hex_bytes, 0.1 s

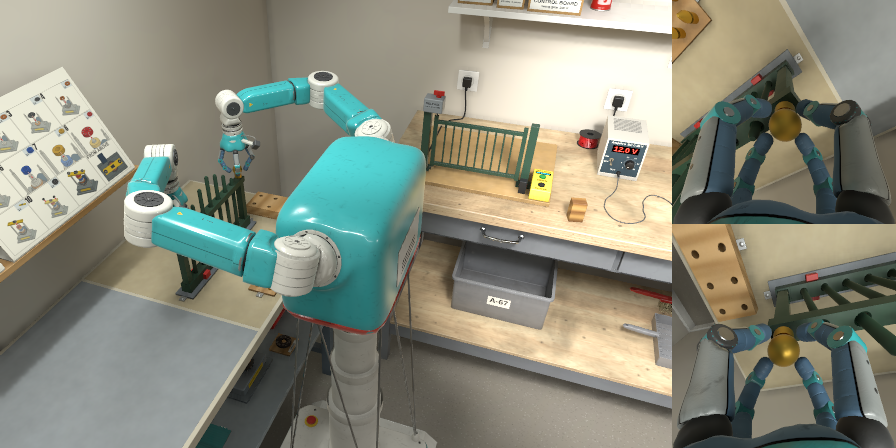R -317 906 1535, -1 100 0, -98 -1 -22, 35, tips 0 -24 123, 24 0 123, 0 24 123, -25 0 123. L -435 906 1223, 1 100 -1, -20 -1 -98, 36, tips 0 25 123, 24 0 123, 0 -24 123, -25 0 124. Base. Camera 1132, -1 59 81, 100 1 0

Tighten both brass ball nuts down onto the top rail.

7FB7FF80480280181CCB180081A8007E08008008007DF80081A80080080080080080080182BCC78007E68007E680080080082080081A800800800800800
